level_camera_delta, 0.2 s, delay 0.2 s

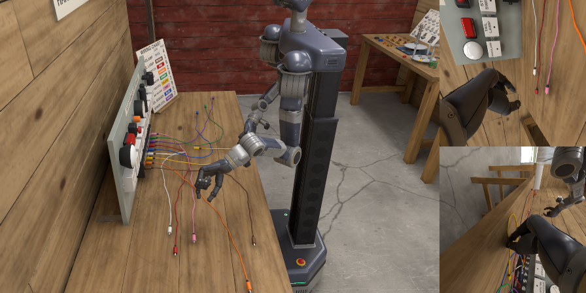R 88 897 1465, -74 64 -20, 27 0 -96, 0, tips 16 40 126, 18 52 126, 6 45 62, -10 43 56, -22 42 51. L -52 763 926, -29 64 -71, 93 0 -38, 12, tips 15 -27 125, 15 -66 125, 6 -44 75, -10 -40 66, -21 -40 59. Base. Camera 1733, 0 52 85, 100 0 0

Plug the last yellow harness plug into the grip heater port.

R514499481500495500500t499497498i498505499m500499506r500498507l501498505 L500500500500500500499t500500500i500500500m500500500r500500500l500500500 B500500500
